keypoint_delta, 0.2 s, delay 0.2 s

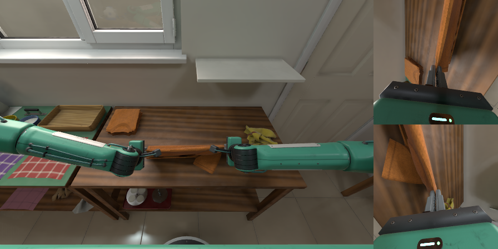R 186 554 404, -1 70 71, 0 -71 70, 3. L -196 560 388, 0 72 70, 0 70 -72, 4. Base. Head 0 45. Camera 679, 0 71 70, 100 0 0

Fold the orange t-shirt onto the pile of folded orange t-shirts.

R500503497500496503500503496 L500503496500503498500497504 B500500500
